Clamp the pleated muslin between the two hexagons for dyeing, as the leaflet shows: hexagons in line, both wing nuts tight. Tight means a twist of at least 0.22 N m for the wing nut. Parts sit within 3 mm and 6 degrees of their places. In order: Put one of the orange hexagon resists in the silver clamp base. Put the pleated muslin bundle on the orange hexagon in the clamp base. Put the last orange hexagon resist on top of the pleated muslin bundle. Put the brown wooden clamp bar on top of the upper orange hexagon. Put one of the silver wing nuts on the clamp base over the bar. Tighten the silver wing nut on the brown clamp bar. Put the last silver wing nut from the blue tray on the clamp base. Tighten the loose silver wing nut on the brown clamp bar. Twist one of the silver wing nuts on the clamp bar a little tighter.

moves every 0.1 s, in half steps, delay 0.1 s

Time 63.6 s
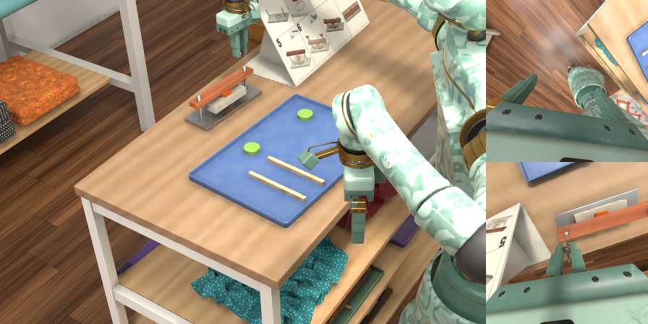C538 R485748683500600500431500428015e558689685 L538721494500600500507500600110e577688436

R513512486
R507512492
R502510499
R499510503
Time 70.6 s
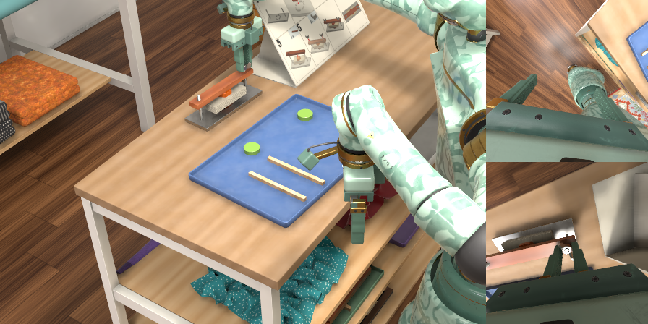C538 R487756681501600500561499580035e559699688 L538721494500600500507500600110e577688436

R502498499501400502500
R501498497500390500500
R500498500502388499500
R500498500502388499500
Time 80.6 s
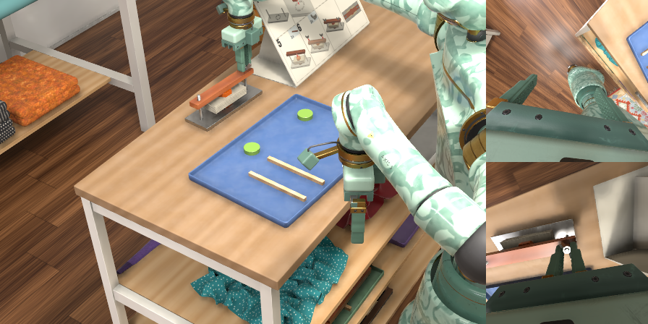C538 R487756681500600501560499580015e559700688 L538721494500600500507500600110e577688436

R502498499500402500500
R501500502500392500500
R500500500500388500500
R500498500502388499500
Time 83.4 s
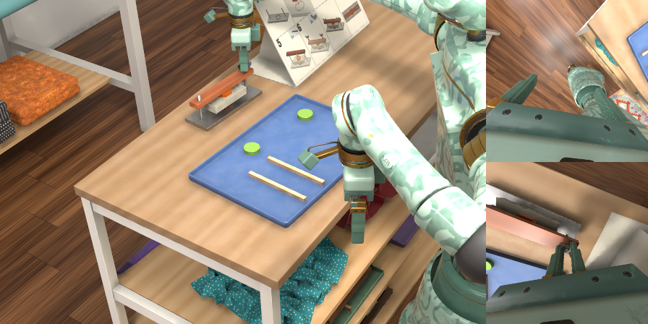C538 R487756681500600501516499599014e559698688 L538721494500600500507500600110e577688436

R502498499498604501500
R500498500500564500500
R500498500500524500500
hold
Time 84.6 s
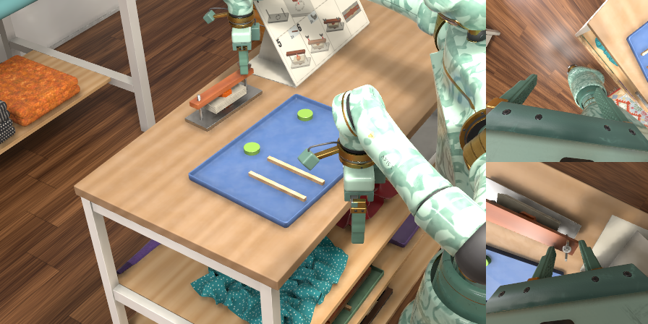C538 R487756681501600501490499599045e559698688 L538721494500600500507500600110e577688436

R502498499500390500500
R501498502500388500500
R500498500500388500500
R500498500500390500500
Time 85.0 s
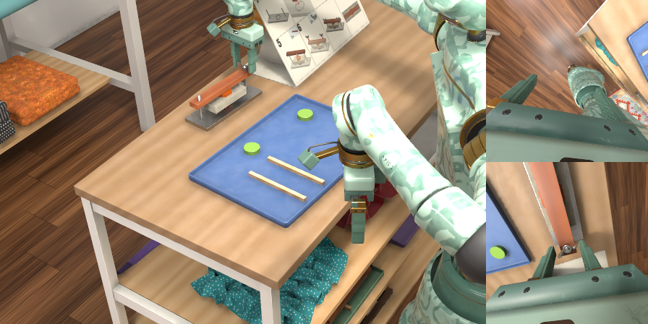C538 R487756681500600501419500559045e559696688 L538721494500600500507500600110e577688436

R502500499500390500500
R500498500500388500500
R500498500500388500500
R500498500500390500500
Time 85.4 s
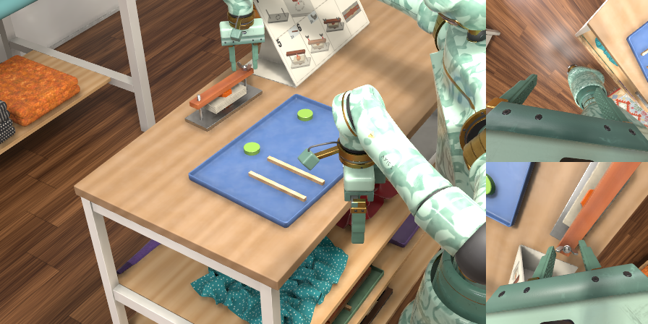C538 R487756681500600500402500480045e559695688 L538721494500600500507500600110e577688436

R502500499502400499460
R502498499501460502460
R502498499500524500460
R500498500500574500500
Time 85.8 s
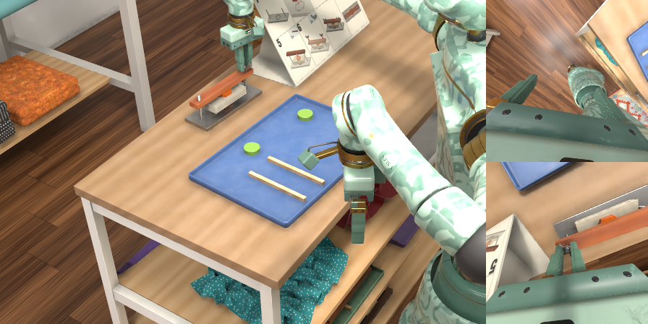C538 R487756681500600501422500437014e559694688 L538721494500600500507500600110e577688436

R501498502500600500500
R501498502498610501500
R501498502498612501500
R503498501500612500500
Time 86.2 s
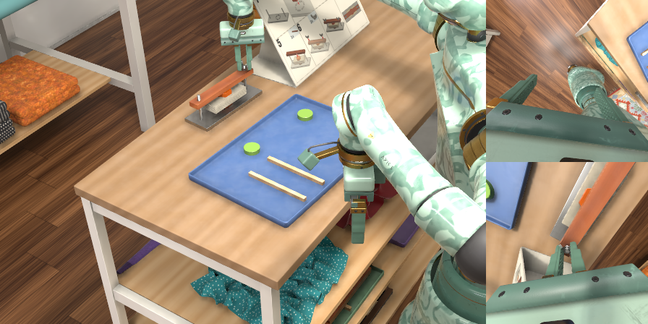C538 R487756681500600501400500495014e559695688 L538721494500600500507500600110e577688436

R503498501500612500500
R503498501498610501500
R503498501498610501500
R503498501500610500500
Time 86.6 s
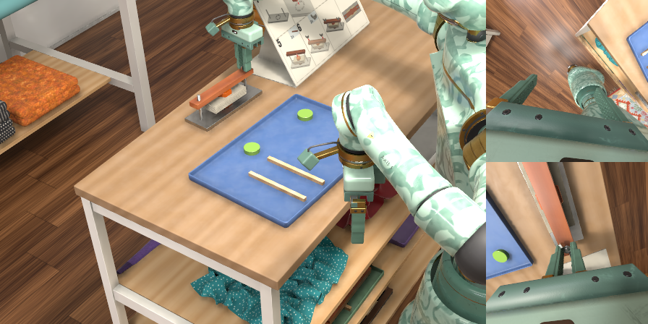C538 R487756681500600501438499578014e559697688 L538721494500600500507500600110e577688436

R503498501500610500500
R503498501500610500500
R504498500498612501500
R504498500498610501500
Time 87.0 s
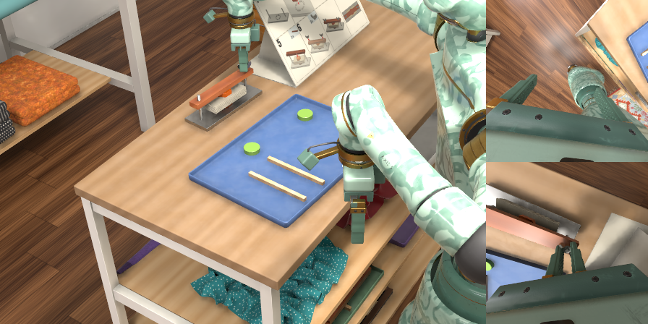C538 R487756681500600501516499599014e559698688 L538721494500600500507500600110e577688436

R504498500497600499500
R504498500499544498500
R503496498500476500531
R503496498500426500500
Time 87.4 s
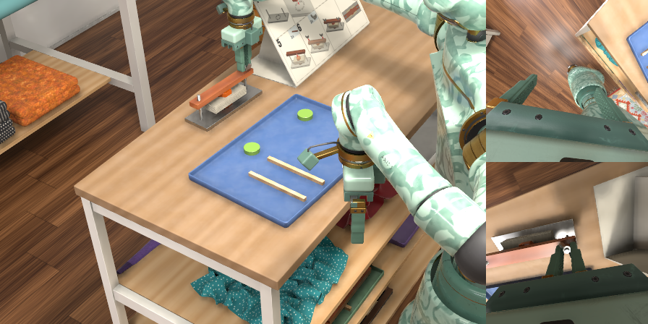C538 R487756681500600501560499580014e559700688 L538721494500600500507500600110e577688436

R504496500500398500500
R500498500502390499500
R500500500502390499500
R500500500500388500500
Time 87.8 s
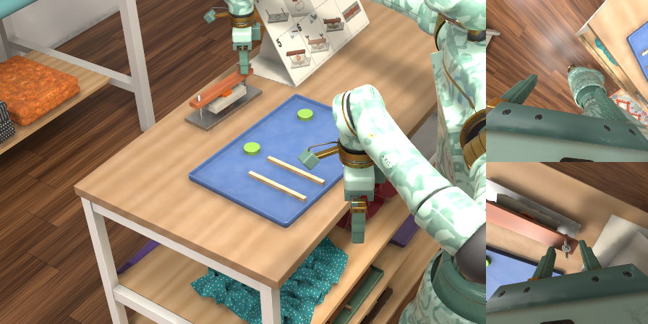C538 R487756681500600501491499600045e560698689 L538721494500600500507500600110e577688436

R502498499500388500500
R502498499502390499500
R500498500500388500500
R500498500500388500500
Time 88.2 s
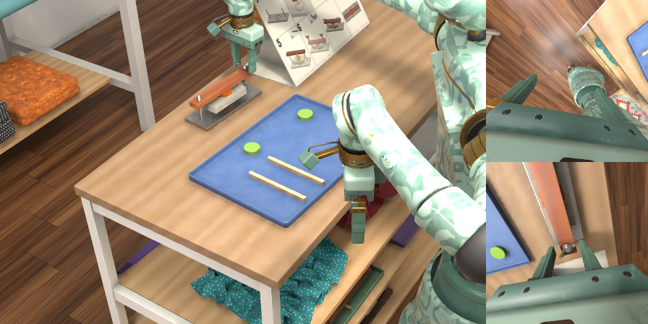C538 R488756681500600501419500559045e560696688 L538721494500600500507500600110e577688436

R502500499500390500500
R500500500500390500500
R500498500502390499500
R500498500502388499500
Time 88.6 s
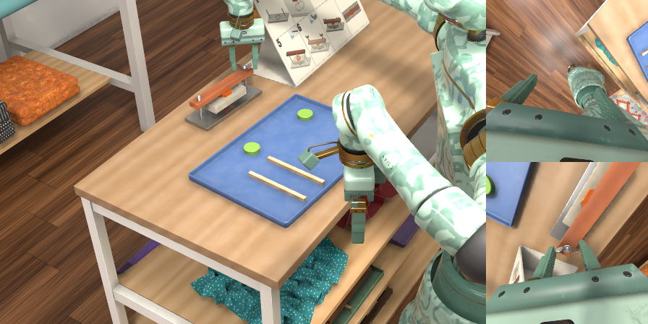C538 R487756681500600500402500480045e559695688 L538721494500600500507500600110e577688436

R502498499500400500460
R502498499500458500460
R503500501500526500470
R502500499500574500500
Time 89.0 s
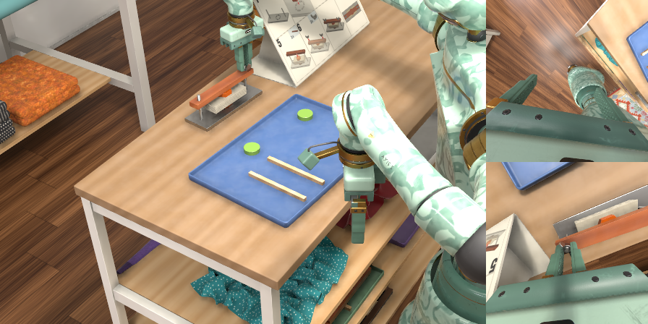C538 R487756681500600501423501437014e559694688 L538721494500600500507500600110e577688436

R502500499500600500500
R502500499498610501500
R502500499498612501500
R503500501498610501500
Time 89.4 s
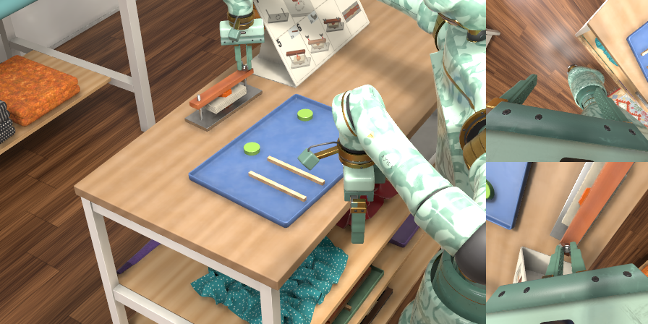C538 R487756681500600501400500506014e559695688 L538721494500600500507500600110e577688436

R503500501498610501500
R503500501498612501500
R502500499498612501500
R502500499500612500500
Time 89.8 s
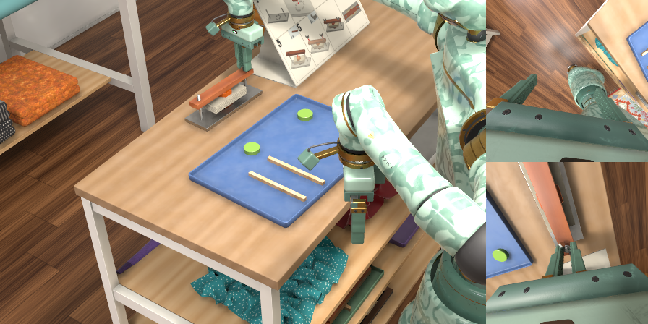C538 R487756681500600501437499578014e559697688 L538721494500600500507500600110e577688436

R503498501498612501500
R503498501498610501500
R503498501498610501500
R502498499498610501500
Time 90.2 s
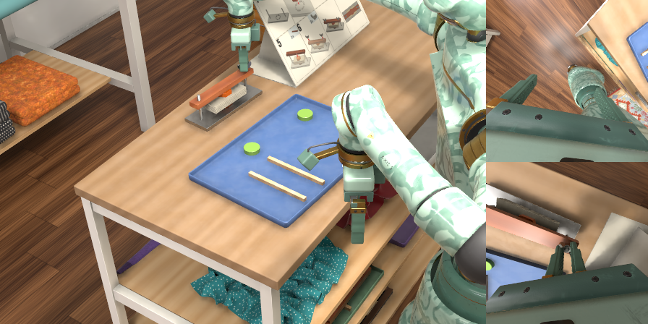C538 R487756681500600501516499599014e560698688 L538721494500600500507500600110e577688436

R502498499498604501500
R502498499498566501500
hold
hold
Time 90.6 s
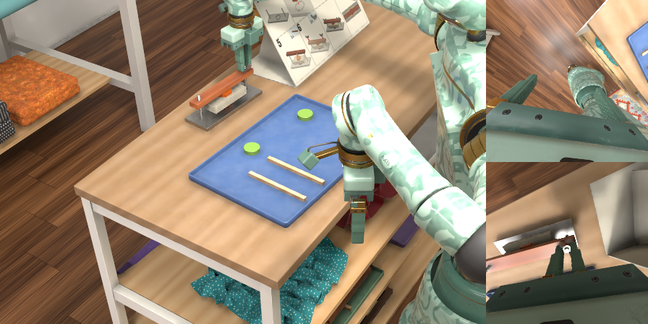C538 R487756681500600501569499572014e559700688 L538721494500600500507500600110e577688436

hold
R503498501500500500531
hold
hold
hold
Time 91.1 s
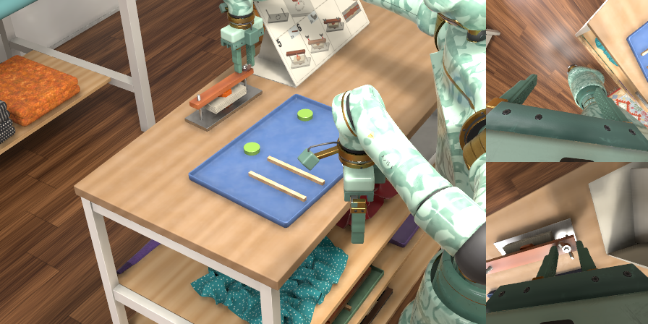C538 R488756681500600501570499572045e560700688 L538721494500600500507500600110e577688436

hold
hold
R502484499
R503468496498498501500
R511462487500490500500
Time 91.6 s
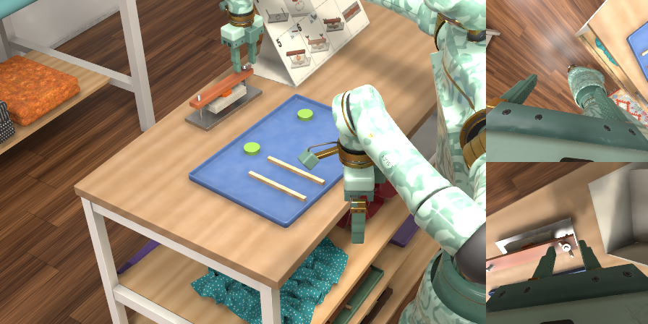C538 R488754681500600501569499572045e560700689 L538721494500600500507500600110e577688436

R519466476500480500483
R527482467500470500500
R532498462500464500500
R534506458499462498500
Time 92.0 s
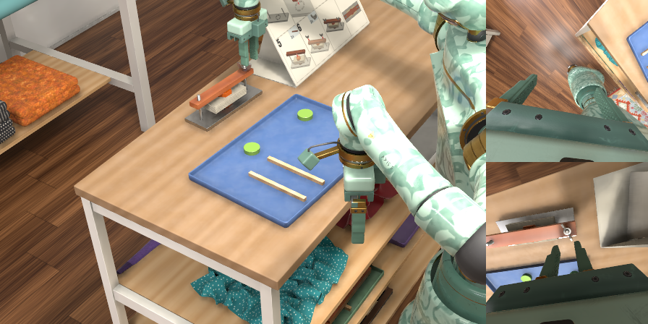C538 R492749675500600501556499583028e562696691 L538721494500600500507500600110e577688436

R532504459499464498500e517492511
R532504459500464500500
R534504458500462500500
R534506458499462498500
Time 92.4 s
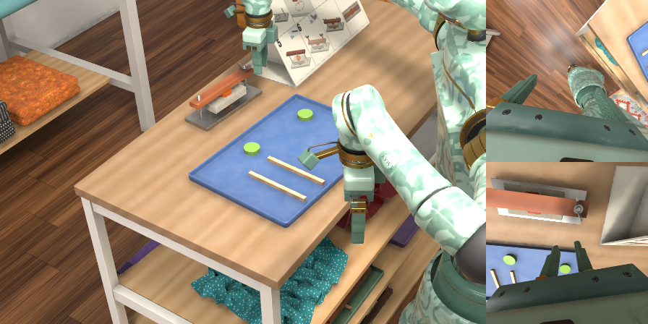C538 R499750666500600501531499595028e566696693 L538721494500600500507500600110e577688436

R534504458499464498500
R532504459500464500500
R534504458500462500500
R534504458500462500500
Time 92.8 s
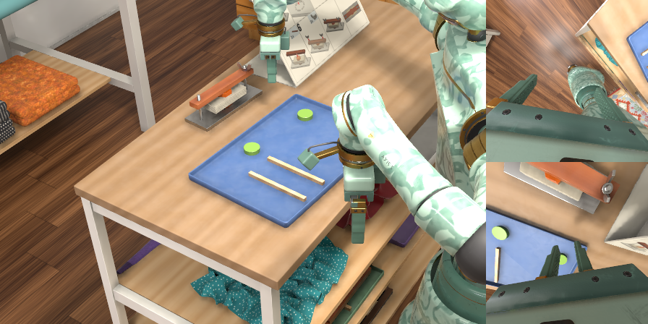C538 R507751657500600501503499600028e568696695 L538721494500600500507500600110e577688436

R534504458499464498500
R532506459499464498500
R532506459500464500500
R532504459500464500500
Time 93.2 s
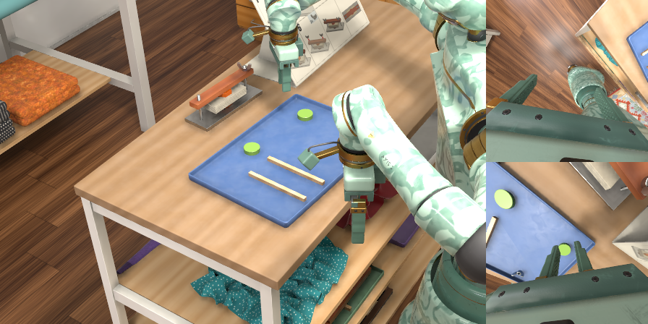C538 R514752649500600501475499597028e569696695 L538721494500600500507500600110e577688436

R534504458499464498500
R534504458499462498500
R532506459500464500500
R532506459500464500500
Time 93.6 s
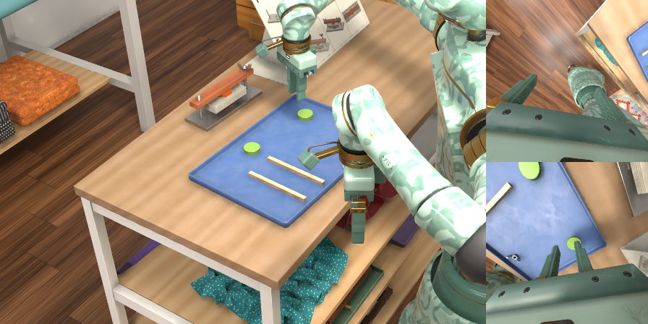C538 R521753640500600501449499586028e568696695 L538721494500600500507500600110e577688436

R534506458500462500500
R532504459500464500500
R532504459501464497500
R534504458501464497500
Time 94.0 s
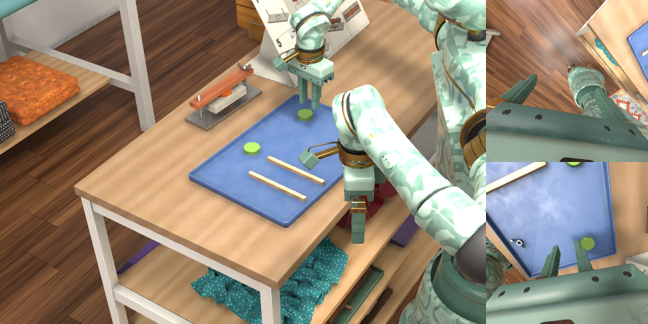C538 R528755631500600501427499568028e566696693 L538721494500600500507500600110e577688436

R534506458500464500500
R534506458498462501500
R534506458499462498500
R532504459499464498500
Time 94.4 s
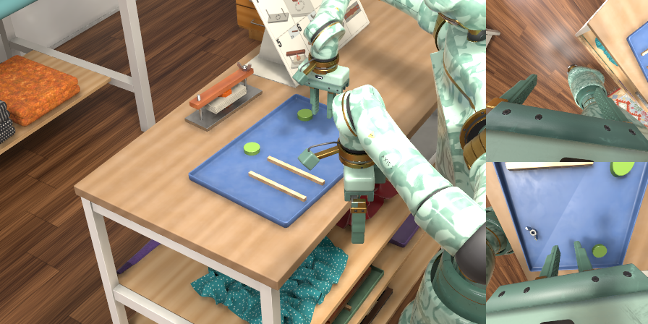C538 R536756622500600501411499545028e561695690 L538721494500600500507500600110e577688436

R532504459500464500500
R532504459500464500500
R534508458500462500500
R532518459500464500500
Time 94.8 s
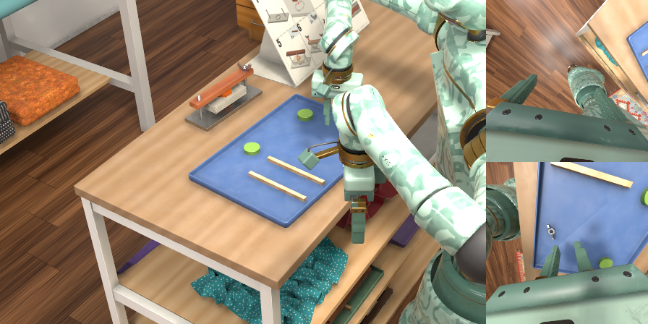C538 R542757614500600501403500522028e556695684 L538721494500600500507500600110e577688436

R530526463499468498500
R521532477499478498500
R509530491500490500500
R503518498
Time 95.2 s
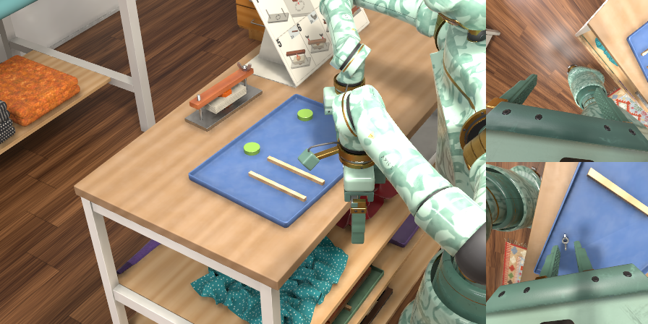C538 R548763607500600501400500498028e550697678 L538721494500600500507500600110e577688436

hold
hold
hold
R500500500
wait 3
